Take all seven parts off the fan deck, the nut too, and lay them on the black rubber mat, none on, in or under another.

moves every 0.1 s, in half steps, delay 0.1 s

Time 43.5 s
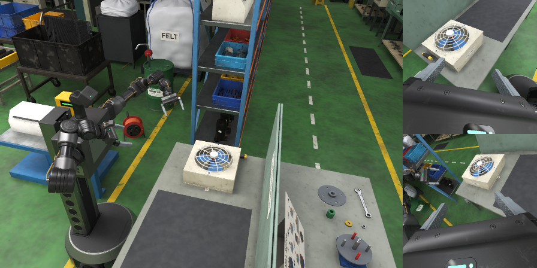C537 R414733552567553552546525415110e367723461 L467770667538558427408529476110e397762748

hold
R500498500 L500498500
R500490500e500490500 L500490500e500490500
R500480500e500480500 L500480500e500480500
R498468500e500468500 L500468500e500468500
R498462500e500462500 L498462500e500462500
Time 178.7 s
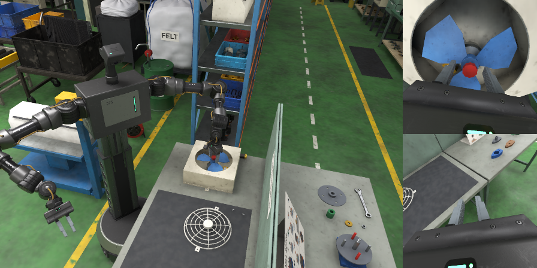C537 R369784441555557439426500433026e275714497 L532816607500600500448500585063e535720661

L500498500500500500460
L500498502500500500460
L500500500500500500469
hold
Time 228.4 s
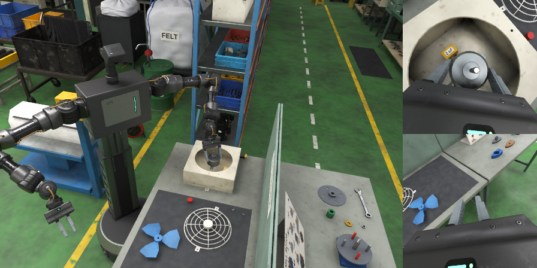C537 R369784441555557439426500433026e275714497 L532808605520584449407500463083e524715694

L459428435498512500500
L444458411498516500500
L437478402498518500500
L431490399500520500500e545508391
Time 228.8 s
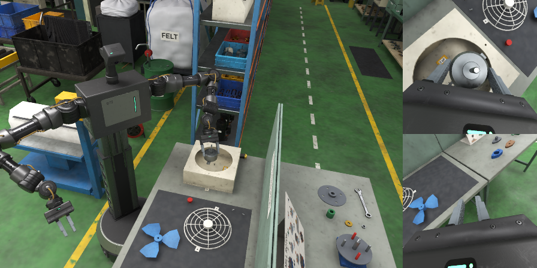C537 R369784441555557439426500433026e275714497 L524799593516584447404500471083e529715683

L431492403500520500500e538504382
L431492405500520500500e531502377
L432494407500518500500e524504380
L433494405500520500500e517504377
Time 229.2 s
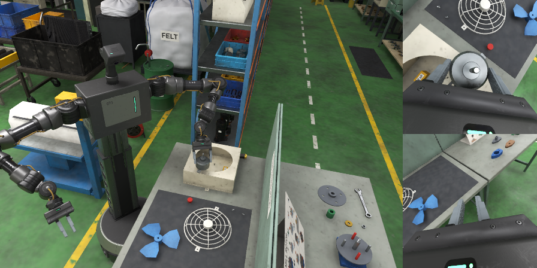C537 R369784441555557439426500433026e275714497 L509799571507584446401500486083e536717658

L433492405500520500500e505504376
L430496407500520500500e498504379
L430500407498518500500e490506382
L434512412498520500500e481514391
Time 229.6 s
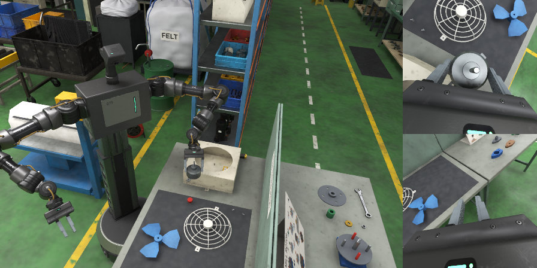C537 R369784441555557439426500433026e275714497 L496800551500584446400500499083e535718633

L436522412498520500500
L439536418498520500500
L441548420498520500500
L446560427498520500500
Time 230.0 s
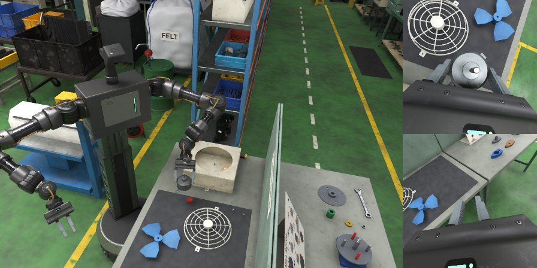C537 R369784441555557439426500433026e275714497 L483808534493584446401500513083e530725613

L450568432498518502500
L453572438498518502500e457554440
L456574444496516500500e454552444
L470574462496512500500
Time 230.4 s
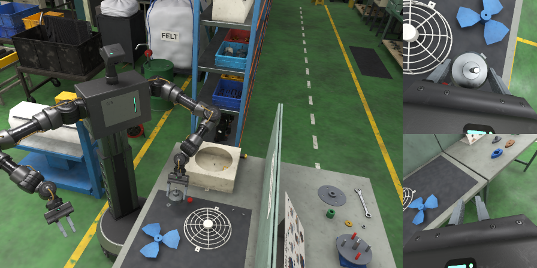C537 R369784441555557439426500433026e275715497 L473823520485583447403500526083e520737600

L486570484498506500500
L500552500
L502532504
L504512504
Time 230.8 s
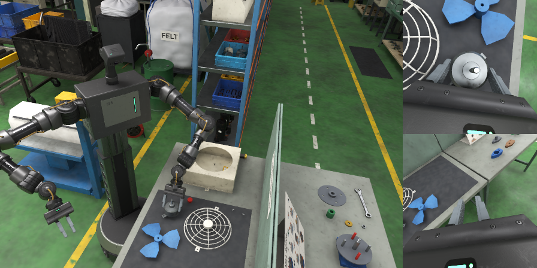C537 R369784441555557439426500433026e275715497 L471834517484583447404500529083e516745598

hold
hold
L500500502500500500522
hold
